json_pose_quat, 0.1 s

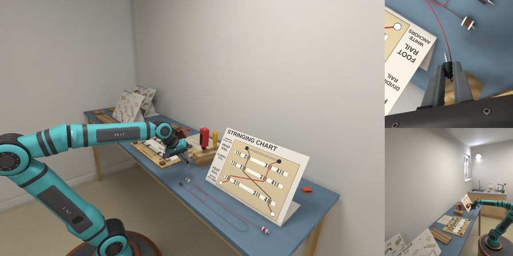R 418 -191 117, 46 -34 -82, -30 81 -50, 13. Base. Camera -344 -758 662, 76 54 -36, 58 -81 2
{"arm": {"position": [0.418, -0.191, 0.117], "rotation": [0.194, -0.210, 0.931, -0.227], "gripper": 0.013}, "base": [0.000, 0.000, 0.000]}

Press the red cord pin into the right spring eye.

{"arm": {"position": [0.452, -0.124, 0.112], "rotation": [0.254, -0.150, 0.933, -0.206], "gripper": 0.000}}
